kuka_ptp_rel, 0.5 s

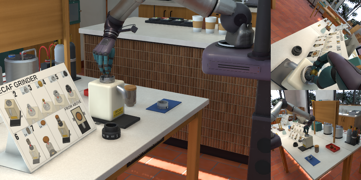R joints -28 66 -53 84 -94 -84 45, 568 75 218, -1 -1 -100, 4 100 -1, 11, tips 15 32 124, 23 58 124, 6 58 125, -10 43 56, -22 42 51. Torso joints 846. Base. Camera -216 1616 675, 37 -88 -30, -92 -39 1

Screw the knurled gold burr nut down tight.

PTP_REL {A1 -15.48, A2 -5.73, A3 -2.45, A4 18.79, A5 21.61, A6 34.03, A7 33.12}
GRIP(0.0)
